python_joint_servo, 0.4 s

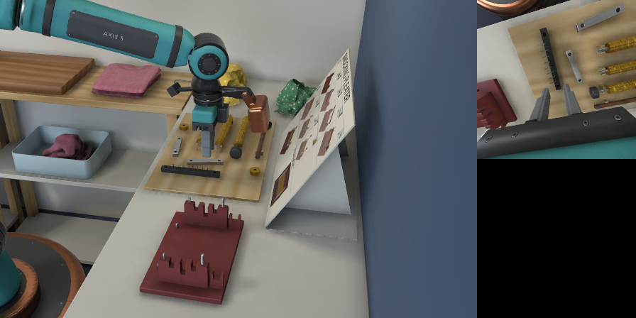R joints -28 0 108 0 72 17, 577 272 85, 0 0 -100, -18 98 0, 26. Camera 984 -684 688, -28 81 -52, 94 34 2
arm.servo_j([-0.484, 0.001, 1.880, 0.002, 1.259, 0.305])
arm.gripper.move(0.026)

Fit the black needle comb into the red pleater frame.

arm.servo_j([-0.477, 0.041, 1.929, 0.002, 1.168, 0.298])
